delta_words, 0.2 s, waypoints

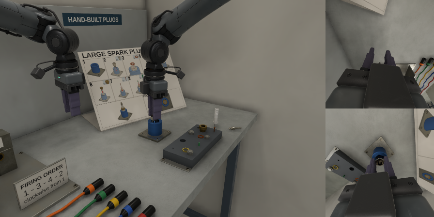R -24 307 749, 0 100 0, -44 0 90, 26. L -281 275 697, 0 100 0, 69 0 -73, 33. Base. Camera 387, 0 36 93, 100 -1 0

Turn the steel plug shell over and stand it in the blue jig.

R down 5 close 8 L right 0 B500500500
